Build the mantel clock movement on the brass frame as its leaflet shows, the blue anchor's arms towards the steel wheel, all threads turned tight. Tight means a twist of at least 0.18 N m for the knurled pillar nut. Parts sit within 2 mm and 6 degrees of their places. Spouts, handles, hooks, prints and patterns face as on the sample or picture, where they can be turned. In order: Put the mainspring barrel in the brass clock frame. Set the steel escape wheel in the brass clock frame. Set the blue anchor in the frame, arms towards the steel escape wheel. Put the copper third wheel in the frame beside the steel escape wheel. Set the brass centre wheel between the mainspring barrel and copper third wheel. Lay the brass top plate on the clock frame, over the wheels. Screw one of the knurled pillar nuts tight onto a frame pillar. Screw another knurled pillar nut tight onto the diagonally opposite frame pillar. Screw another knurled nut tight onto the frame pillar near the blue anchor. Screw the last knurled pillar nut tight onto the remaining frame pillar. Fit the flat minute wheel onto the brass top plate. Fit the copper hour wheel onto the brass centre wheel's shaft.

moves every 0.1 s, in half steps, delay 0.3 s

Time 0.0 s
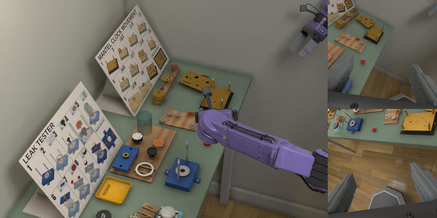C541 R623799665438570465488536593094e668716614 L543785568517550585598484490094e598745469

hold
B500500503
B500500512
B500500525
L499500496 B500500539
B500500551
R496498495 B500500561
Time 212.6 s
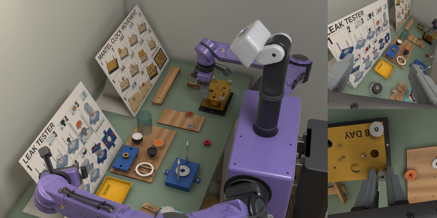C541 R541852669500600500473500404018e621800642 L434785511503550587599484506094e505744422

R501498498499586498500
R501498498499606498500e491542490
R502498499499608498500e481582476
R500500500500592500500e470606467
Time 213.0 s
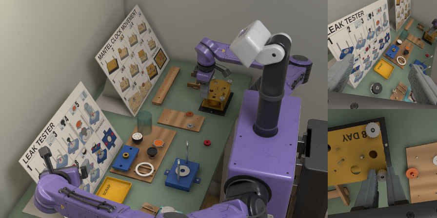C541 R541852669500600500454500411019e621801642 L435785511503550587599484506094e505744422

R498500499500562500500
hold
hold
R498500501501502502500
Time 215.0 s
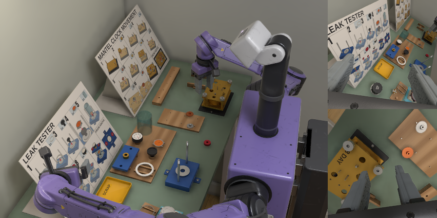C541 R539842665500600500420500440044e616811641 L435785511503550587599484506094e505745422

R479508462498456501500
R479508462500454500500
R479508462500456500500
R479508462500456500500
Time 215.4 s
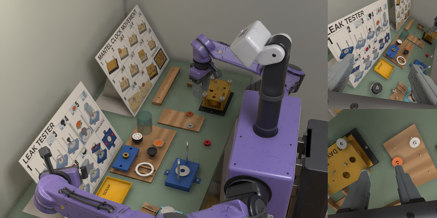C541 R536842659500600500439500421044e615810642 L435785511503550587599484506094e505745422

R479508464498456501500
R477508463498454501500
R477508465501454502500
R477508463501454502500
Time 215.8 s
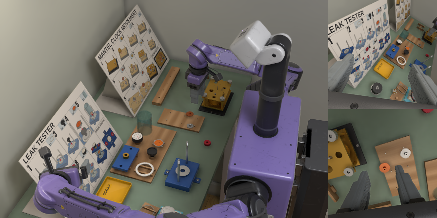C541 R532844653501600500459501409044e613809643 L435785511503550587599484506094e505745422

R479508464501456502500
R479512462498456501500
R479520464500458500500
R483540470500464500500
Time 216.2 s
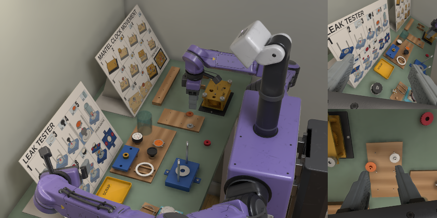C541 R528845646500600500488500401044e611807646 L435785511503550587599484506094e505745422

R487552477500472500500
R492552486498482501500
R496540493
R499522498
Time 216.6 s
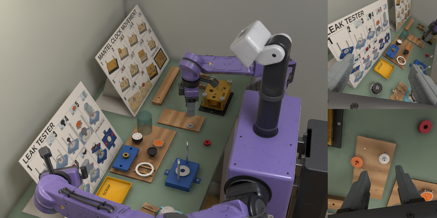C541 R525851641500600501510500401044e608805647 L434785511503550587599484506094e505745422

R500510500
R500502500
hold
hold
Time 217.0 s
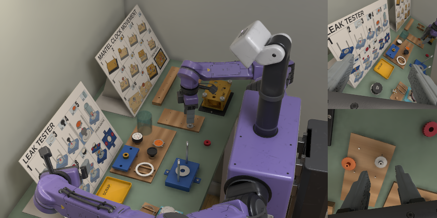C541 R525856640500600500514500401044e608806647 L435785511503550587599484506094e505745422

R501512502500500500479
R501524502
R501540502
R501546502
R501542502
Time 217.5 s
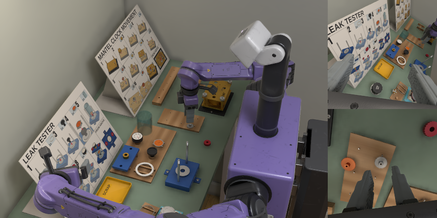C541 R525857640500600500514500401023e608807647 L435785511503550587599484506094e505745422

R501532502
R500518500
R499510498501500502500
hold
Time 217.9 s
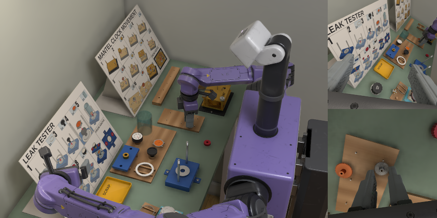C541 R525864640500600500514500401023e608809646 L434785511503550587599484506094e505745422

R500500500500500500477
hold
hold
hold
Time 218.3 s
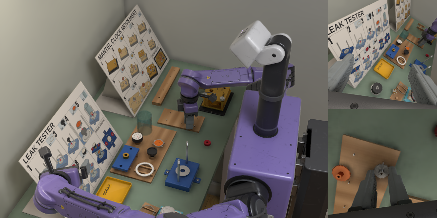C541 R524866640500600500514500401018e608810645 L435785511503550587599484506094e505745422

hold
R499494498
R500488500
R500478500
R502474499
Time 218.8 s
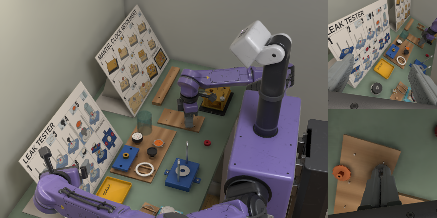C541 R524866640500600500514500401006e608809646 L435785511503550587599484506094e505745422

R501472498
R500476500
R500484500
hold
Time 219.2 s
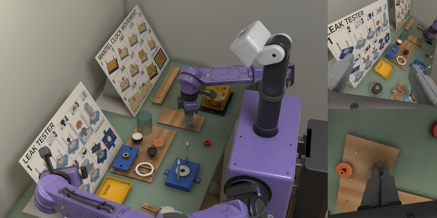C541 R525863640500600500514500401006e608809646 L434785511503550587599484506094e505745422

R500498500
hold
hold
R500488500
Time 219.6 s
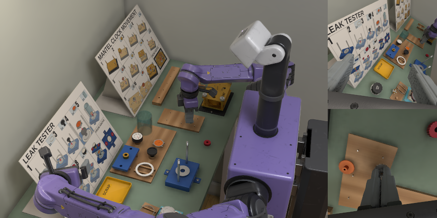C541 R525860640500600500514500401006e608808646 L435785511503550587599484506094e505745422

R501472502
R509444510500504500500
R518424520500506500500
R539420543500514500500
R561430566500520500500
R579448585500528500500
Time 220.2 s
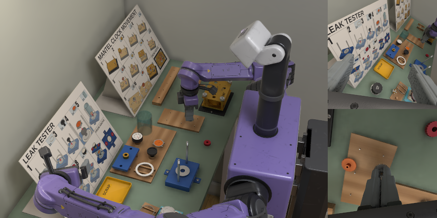C541 R525856641500600500514500401006e608807647 L434785511503550587599484506094e505745422

R589464597501530498500
R594472602501532498500
R595476604501532498500
R590482601499532498500
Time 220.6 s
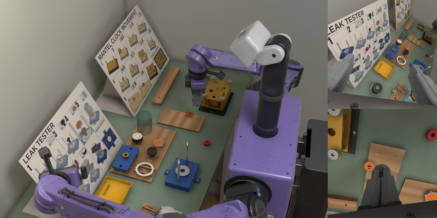C541 R535843652499600499501499400006e618807641 L434785511503550587599484506094e505745422

R583496593499530498500
R565522573500524500500
R546548551502516499500
R527556528
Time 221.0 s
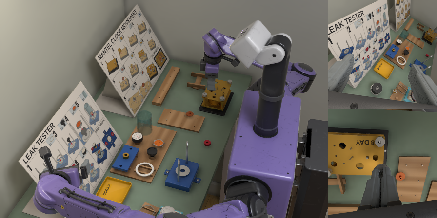C541 R548839667499600500485499401006e624806637 L435785511503550587599484506094e505745422

R512548513
R503528503
R500514500
hold
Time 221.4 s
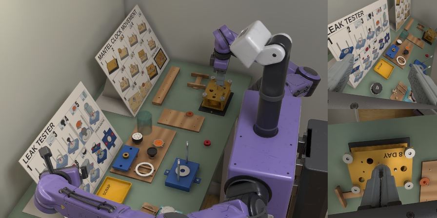C541 R557845677499600500474499403006e627809634 L435785511503550587599484506094e505745422

hold
hold
R500504500498502501500
R500508500
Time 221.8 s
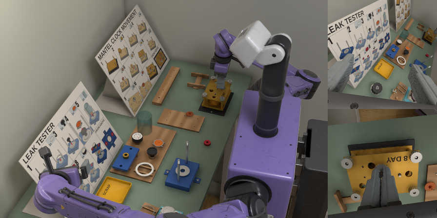C541 R558849678500600500474500403006e627810633 L435785511503550587599484506094e505745422

R502512499
R502514499
R502514499
R500512500
R500508500
